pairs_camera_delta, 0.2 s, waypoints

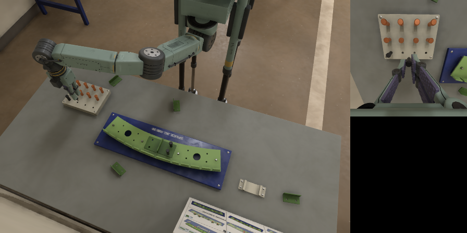R -439 -100 1051, 3 50 87, 94 29 -20, 13. Base. Camera 1823, -3 -50 -87

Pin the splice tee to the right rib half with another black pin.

position x=+42 y=+21 z=-23 rotation rx=+0.2 ry=+0.2 rz=-0.1 grip=-4 | base forward=+0 left=+0 turn_left=+0.0
